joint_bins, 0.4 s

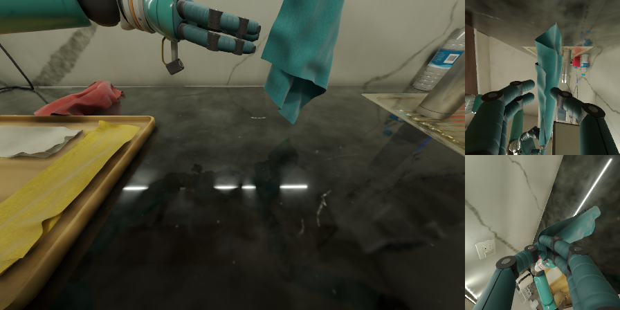R joints 99 77 -57 119 88 -69 -138, 482 -133 1221, 62 35 -71, -61 -36 -71, 0, tips 0 -4 146, 12 3 146, -12 6 148. L joints 62 41 -50 78 -38 59 10, 487 -23 1029, -16 -97 -20, 99 -16 1, 23, tips 0 20 145, 12 -20 146, -12 -20 146. Torso joints 488. Base. Head 0 42. Camera 192 0 1052, 74 0 -67, 0 -100 0

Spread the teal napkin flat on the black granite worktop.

128 128 128 128 128 128 128 0 128 128 128 128 128 128 128 128 128 131 120 123 127 123 120 130 49 128 132 130 128 126 129 128 126 129 128 128 128 128 128 128
